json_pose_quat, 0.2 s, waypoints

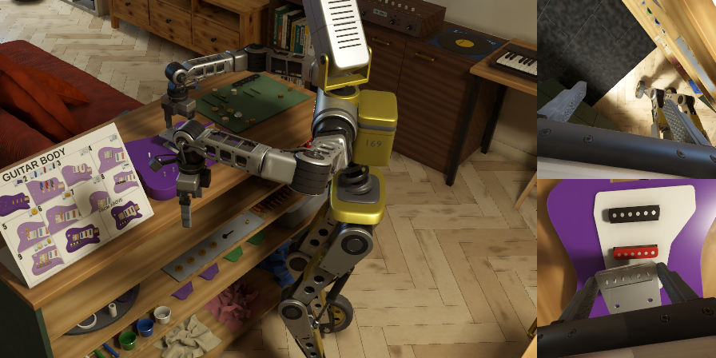R 565 -138 99, -1 -1 -100, -91 41 0, 83. L 379 432 236, 0 0 -100, 0 -100 0, 110. Base. Camera 73 1578 1189, 8 -80 -59, -99 -14 4
{"right": {"position": [0.565, -0.138, 0.099], "rotation": [0.004, 0.544, -0.839, 0.001], "gripper": 0.083}, "left": {"position": [0.379, 0.432, 0.236], "rotation": [0.001, -1.000, 0.000, 0.000], "gripper": 0.110}, "base": [0.000, 0.000, 0.000]}

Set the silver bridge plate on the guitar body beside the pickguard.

{"right": {"position": [0.584, -0.094, 0.090], "rotation": [0.004, 0.507, -0.862, 0.001], "gripper": 0.073}, "left": {"rotation": [0.000, -1.000, 0.000, 0.000]}}
